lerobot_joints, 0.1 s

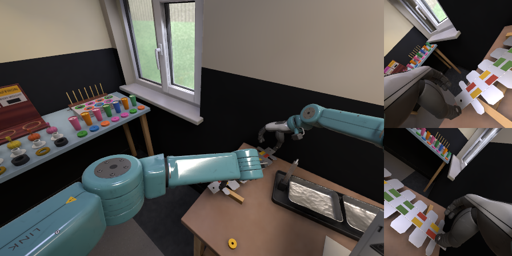R joints 95 50 -109 56 123 -40 -37, 629 -403 96, 0 0 -100, 88 47 0, 51, tips 15 14 124, 24 80 125, 7 80 125. L joints 81 -20 -95 63 42 -98 112, 482 -126 78, 0 0 -100, -88 -47 0, 51, tips 15 -14 124, 23 -80 126, 6 -80 125. Torso joints 311. Base. Head -6 36. Camera 154 -9 561, 80 -8 -59, -10 -99 0
{"right_j1.pos": 94.8, "right_j2.pos": 50.3, "right_j3.pos": -109.1, "right_j4.pos": 55.9, "right_j5.pos": 122.9, "right_j6.pos": -39.8, "right_j7.pos": -36.8, "right_grip.pos": 53, "right_thumb_x.pos": 14.9, "right_thumb_y.pos": 14.1, "right_thumb_z.pos": 124.3, "right_index_x.pos": 23.7, "right_index_y.pos": 79.8, "right_index_z.pos": 125.0, "right_middle_x.pos": 6.9, "right_middle_y.pos": 79.8, "right_middle_z.pos": 125.0, "left_j1.pos": 81.1, "left_j2.pos": -20.0, "left_j3.pos": -95.4, "left_j4.pos": 62.6, "left_j5.pos": 42.3, "left_j6.pos": -97.5, "left_j7.pos": 111.7, "left_grip.pos": 53, "left_thumb_x.pos": 15.4, "left_thumb_y.pos": -13.9, "left_thumb_z.pos": 124.4, "left_index_x.pos": 23.5, "left_index_y.pos": -79.7, "left_index_z.pos": 125.6, "left_middle_x.pos": 6.4, "left_middle_y.pos": -79.9, "left_middle_z.pos": 125.5, "t1.pos": 310.8, "forward.pos": 0.0, "left.pos": 0.0, "turn_left.pos": 0.0, "pan.pos": -5.8, "tilt.pos": 36.4}

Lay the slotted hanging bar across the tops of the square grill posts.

{"right_j1.pos": 90.6, "right_j2.pos": 48.5, "right_j3.pos": -106.6, "right_j4.pos": 50.7, "right_j5.pos": 125.6, "right_j6.pos": -39.6, "right_j7.pos": -42.1, "right_grip.pos": 53, "right_thumb_x.pos": 15.1, "right_thumb_y.pos": 13.6, "right_thumb_z.pos": 124.2, "right_index_x.pos": 23.7, "right_index_y.pos": 79.9, "right_index_z.pos": 125.0, "right_middle_x.pos": 6.9, "right_middle_y.pos": 80.0, "right_middle_z.pos": 125.0, "left_j1.pos": 80.3, "left_j2.pos": -20.1, "left_j3.pos": -95.2, "left_j4.pos": 62.1, "left_j5.pos": 41.3, "left_j6.pos": -97.4, "left_j7.pos": 111.5, "left_grip.pos": 53, "left_thumb_x.pos": 15.5, "left_thumb_y.pos": -13.7, "left_thumb_z.pos": 124.4, "left_index_x.pos": 23.5, "left_index_y.pos": -79.0, "left_index_z.pos": 125.5, "left_middle_x.pos": 7.2, "left_middle_y.pos": -79.8, "left_middle_z.pos": 125.5, "t1.pos": 310.9, "forward.pos": 0.0, "left.pos": 0.0, "turn_left.pos": 0.0, "pan.pos": -5.8, "tilt.pos": 36.4}
